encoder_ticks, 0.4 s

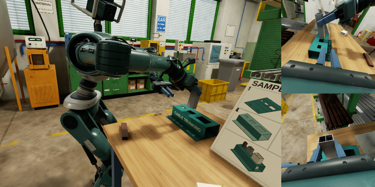R joints 96 61 -103 119 49 -44 48, 543 -182 161, 72 31 -62, 47 -88 10, 39. L joints 88 29 -119 114 -40 -27 -56, 441 -86 107, 42 -88 -23, -90 -43 1, 16. Torso joints 360. Base. Camera 307 -878 371, -3 95 -32, 100 5 4
3145,2737,880,3404,2600,1550,2592,39,3050,2373,689,3340,1591,1746,1413,16,360,0,0,2048

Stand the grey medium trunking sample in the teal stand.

3080,2752,887,3412,2470,1587,2657,0,3050,2373,689,3340,1591,1746,1413,16,360,0,0,2048
